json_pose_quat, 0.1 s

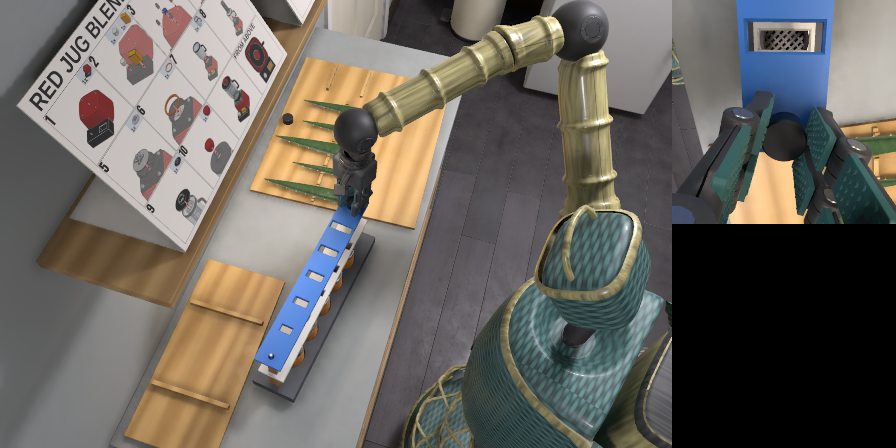R 579 -33 1053, -2 3 -100, 100 -8 -2, 26. Base. Camera 145 605 2223, 31 -41 -86, -80 -60 0
{"arm": {"position": [0.579, -0.033, 1.053], "rotation": [0.016, -0.735, -0.678, -0.002], "gripper": 0.026}, "base": [0.000, 0.000, 0.000]}

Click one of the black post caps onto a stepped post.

{"arm": {"position": [0.579, -0.033, 1.052], "gripper": 0.044}}
